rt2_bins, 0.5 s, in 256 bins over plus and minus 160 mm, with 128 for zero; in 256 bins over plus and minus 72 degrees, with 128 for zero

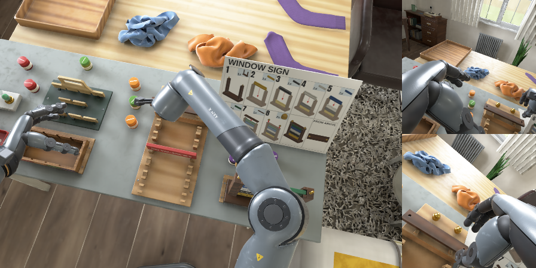R 720 -186 1048, 1 -1 -100, 95 -32 1, 43, tips 17 17 124, 26 76 125, 6 76 125, -13 40 67. L 576 80 1222, 24 -70 -67, -94 -35 3, 96, tips 17 13 122, 29 -106 123, 6 -107 125, -18 -107 121. Base. Camera 293 -209 1858, 36 -3 -93, -8 -100 0

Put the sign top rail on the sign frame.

0 168 134 54 128 130 128 141 128 128 128 128 128 128 128 128 128 128 128 128 128 128 128 128 128 128 0 128 128 128 128 128 128 128 128 128 128 128 128 128 128 128
